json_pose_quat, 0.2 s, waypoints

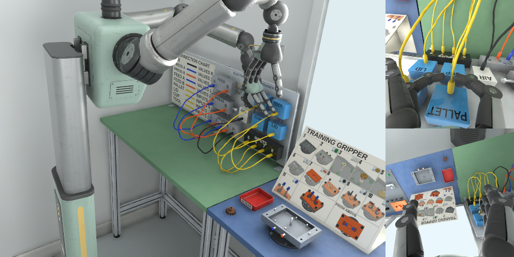R 479 -313 1336, 0 0 -100, 0 100 0, 126, tips 0 -75 145, 23 74 147, 0 74 147, -23 74 147. L 671 -49 1121, 18 -10 -98, -12 99 -12, 15, tips 0 17 129, 23 -101 130, 0 -16 131, -23 -100 131. Base. Camera -312 -1207 1707, 46 78 -42, 88 -48 6
{"right": {"position": [0.479, -0.313, 1.336], "rotation": [0.002, 0.000, -1.000, 0.000], "gripper": 0.126, "thumb": [0.000, -0.075, 0.145], "index": [0.023, 0.074, 0.147], "middle": [0.000, 0.074, 0.147], "ring": [-0.023, 0.074, 0.147]}, "left": {"position": [0.671, -0.049, 1.121], "rotation": [0.085, -0.066, 0.993, -0.054], "gripper": 0.015, "thumb": [0.000, 0.017, 0.129], "index": [0.023, -0.101, 0.130], "middle": [0.000, -0.016, 0.131], "ring": [-0.023, -0.100, 0.131]}, "base": [0.000, 0.000, 0.000]}

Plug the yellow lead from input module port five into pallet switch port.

{"right": {"rotation": [0.001, 0.000, -1.000, 0.000]}, "left": {"position": [0.671, -0.049, 1.119], "rotation": [0.087, -0.069, 0.993, -0.050], "thumb": [0.000, 0.018, 0.128], "index": [0.023, -0.104, 0.128], "ring": [-0.023, -0.104, 0.128]}, "base": [0.000, 0.000, -0.001]}
